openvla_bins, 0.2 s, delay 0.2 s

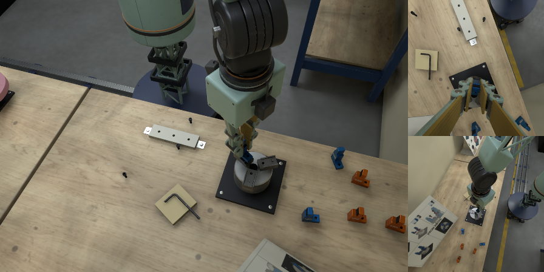R 86 18 747, 7 53 85, 75 -58 31, 17. Camera 778, -6 -53 -85

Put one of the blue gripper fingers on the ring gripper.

128 126 124 128 128 128 13
